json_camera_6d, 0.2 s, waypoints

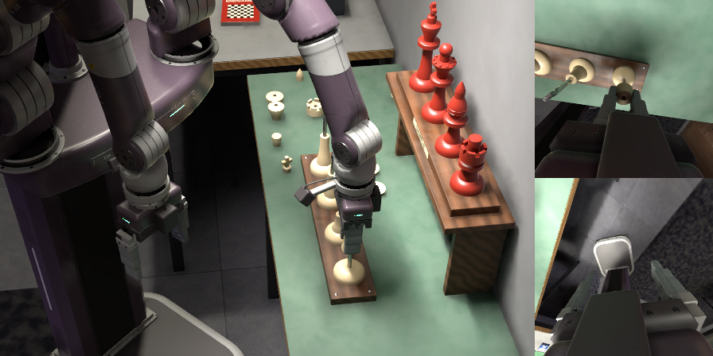R -178 119 1321, 2 75 66, -64 52 -57, 94. L 148 110 1458, 2 75 66, 10 66 -75, 27. Base. Camera 1163, -2 -75 -66
{"right": {"position": [-0.178, 0.119, 1.321], "rotation": [0.770, 0.413, -0.487, -0.638, 0.521, -0.567], "gripper": 0.094}, "left": {"position": [0.148, 0.110, 1.458], "rotation": [0.994, -0.086, 0.063, 0.104, 0.656, -0.747], "gripper": 0.027}, "base": [0.000, 0.000, 0.000]}

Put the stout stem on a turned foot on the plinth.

{"right": {"position": [-0.178, 0.119, 1.321], "rotation": [0.770, 0.413, -0.487, -0.638, 0.520, -0.568], "gripper": 0.094}, "left": {"position": [0.148, 0.120, 1.468], "rotation": [0.994, -0.088, 0.062, 0.104, 0.656, -0.747], "gripper": 0.021}, "base": [0.000, 0.000, 0.000]}
